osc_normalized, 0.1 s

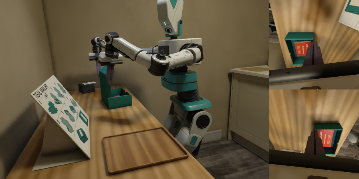R 586 -189 187, 1 31 -95, -100 1 -1, 2. L 533 131 186, 12 -29 -95, 94 34 1, 2. Base. Camera 591 1208 393, -18 -95 -24, -98 20 -6

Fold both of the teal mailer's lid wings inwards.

[-0.041, 0.008, 0.000, 0.012, -0.004, -0.185, 1.00, -0.035, -0.020, 0.000, -0.002, -0.006, 0.180, 1.00, 0.000, 0.000, 0.000]
